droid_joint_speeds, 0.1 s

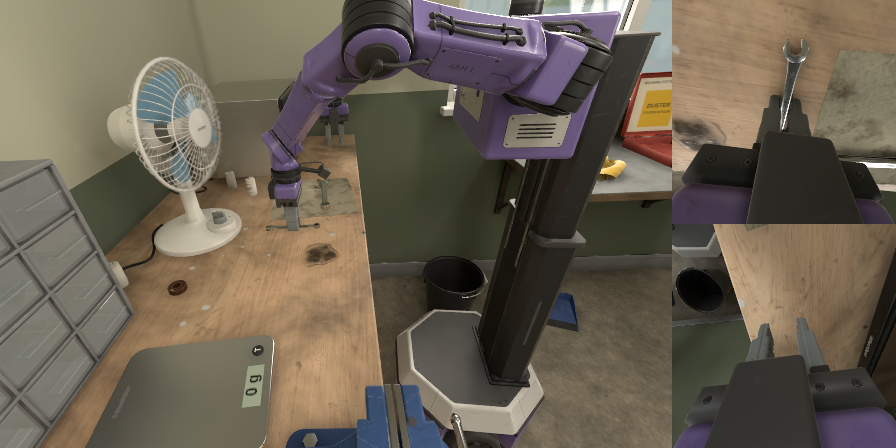R joints 109 58 59 107 -59 -87 -29, 486 -269 251, 0 0 -100, 98 18 0, 31. L joints 109 18 39 83 -44 -59 67, 548 139 171, 0 0 -100, 9 -100 0, 13. Torso joints 816. Base. Camera 340 810 592, 13 -84 -53, -99 -11 -5

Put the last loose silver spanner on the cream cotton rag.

[0.00, 0.00, 0.00, 0.00, 0.00, 0.00, 0.00, 0.67, 0.00, 0.00, 0.00, 0.00, 0.00, 0.00, 0.00, 1.00, 0.000, 0.000, 0.000, 0.00]
